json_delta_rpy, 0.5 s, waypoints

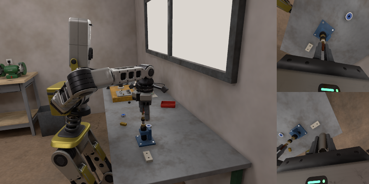R 438 -198 288, 0 0 -100, 0 -100 0, 24. L 393 38 215, 0 0 -100, 76 65 0, 10. Base. Camera 504 -1006 662, -12 95 -30, 99 11 -5

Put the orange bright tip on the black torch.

{"right": {"position": {"x": 0.4, "y": 0.0, "z": -0.1}, "grip": 0.00}, "left": {"position": {"x": -0.1, "y": 0.0, "z": -1.2}, "rotation": {"roll": 0.0, "pitch": 0.1, "yaw": 4.5}, "grip": 0.21}}
